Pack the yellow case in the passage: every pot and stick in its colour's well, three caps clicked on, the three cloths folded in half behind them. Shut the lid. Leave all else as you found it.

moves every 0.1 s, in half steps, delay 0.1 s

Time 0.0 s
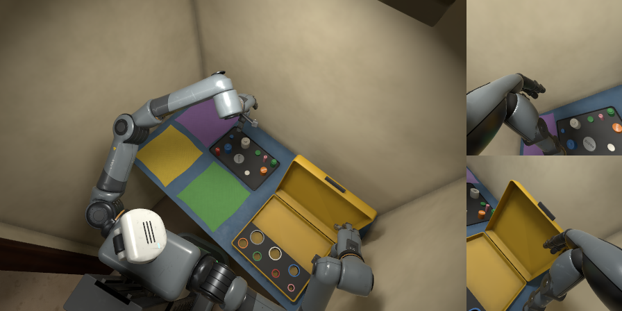C565 R578727278500600499546501589096t517487622i529606624m506607625r482607621e544754216 L509711389500600500455500411096t517513622i529394623m506393625r482393621e413693365

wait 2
Lr501511502
Lr504542495
Lr505563468
Lr504551450
Lr501523457
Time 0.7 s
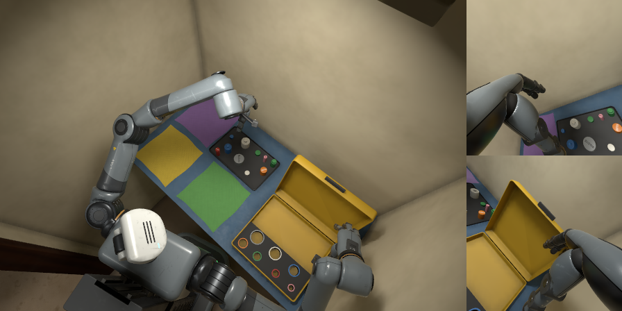C565 R578727278500600499546501589096t517487622i529606624m506607625r482607621e544754216 L509711389500600500455500410096t517513622i529394623m506393625r487450603e413693365

hold
Lr500501493
Lm500501500r500499495
R500496503 L500504500500502500500t500494502i499506501m500506500
R501490508501500498500e499490492 L498512499500504500500t500489502i499511501m500512500
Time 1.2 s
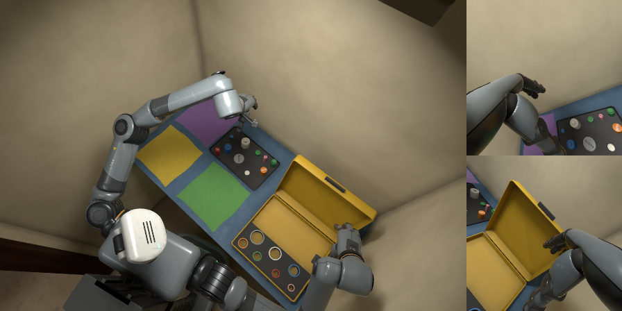C565 R578727278500600499546501589096t517487622i529606624m506607625r482607621e545754216 L509712389500600500455500411096t517512622i529396624m506395625r487460567e413694366

R501480514505500497500e499476486 L497522500500508500500t500488501i499511500m500512500
R501472523507502495500e500466484 L496532502500512500500t500495500i500505500m500505500
R502462531508502497500e502454483 L494546500500516500500t500497500i500504500m500505500
R504452538511502494500e500444482 L493558502500520500500m500501500
R506446545514502493500e505444494 L493566502500522500500t500492501i500506501m500504500r500500499
